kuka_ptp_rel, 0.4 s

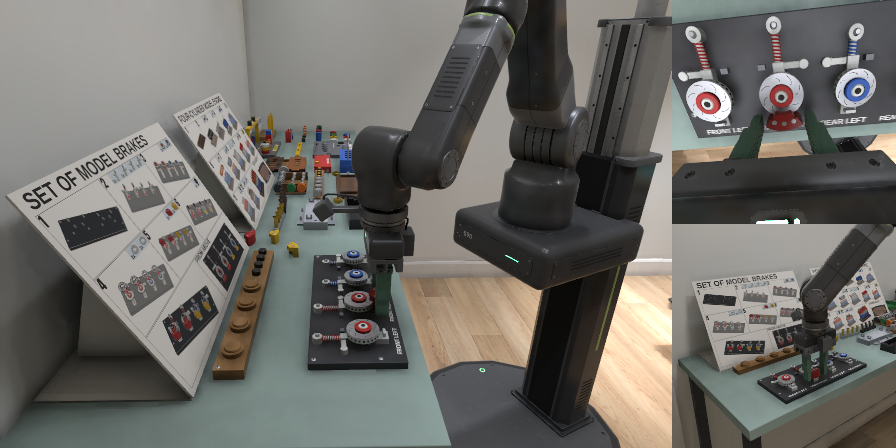R joints -22 45 96 0 39 47, 507 108 37, 0 0 -100, -42 -91 0, 48. Torso joints 472. Base. Camera 825 612 405, -40 -83 -38, -90 43 0

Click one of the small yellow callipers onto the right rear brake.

PTP_REL {A1 3.54, A2 -3.87, A3 -0.26, A4 -0.08, A5 4.19, A6 -6.49}
